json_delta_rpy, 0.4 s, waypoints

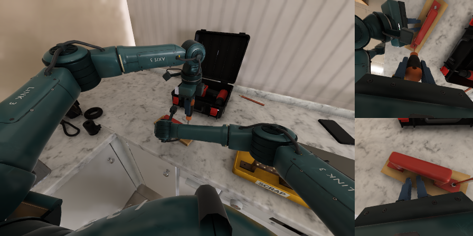R 530 136 34, 67 9 -74, 12 -99 -2, 14. L 517 49 191, 0 -2 -100, 98 -22 0, 32. Base. Head 11 43. Camera 109 16 516, 72 15 -68, 20 -98 0

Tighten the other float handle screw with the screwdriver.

{"right": {"position": {"x": -0.6, "y": -0.1, "z": -5.9}, "rotation": {"roll": 0.1, "pitch": 0.8, "yaw": 0.0}}, "left": {"position": {"x": -1.2, "y": 0.7, "z": -4.1}, "rotation": {"roll": -0.1, "pitch": -0.1, "yaw": -56.6}, "grip": 0.00}, "base": {"forward": 0.1, "left": 0.0, "turn_left": 0.0}}
